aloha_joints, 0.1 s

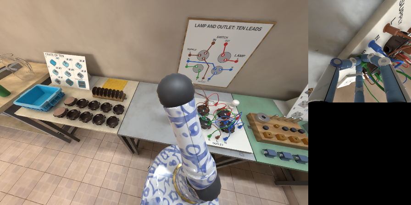R joints -50 34 -32 128 -37 33 129, 425 -16 46, 14 -58 -80, 21 -77 60, 6, tips 0 -4 141, 13 5 144, -13 6 146. Torso joints 518. Base. Head 12 52. Camera 14 167 716, 61 12 -78, 20 -98 0
[-0.867, 0.593, -0.566, 2.240, -0.643, 0.569, 2.253, 0.04, 0.000, -0.004, 0.141, 0.013, 0.005, 0.144, -0.013, 0.006, 0.146, 0.518, 0.000, 0.000, 0.000, 0.202, 0.900]

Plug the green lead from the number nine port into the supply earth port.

[-0.862, 0.594, -0.568, 2.240, -0.646, 0.565, 2.249, 0.06, 0.000, -0.007, 0.142, 0.014, 0.006, 0.144, -0.014, 0.007, 0.146, 0.518, 0.000, 0.000, 0.000, 0.202, 0.900]
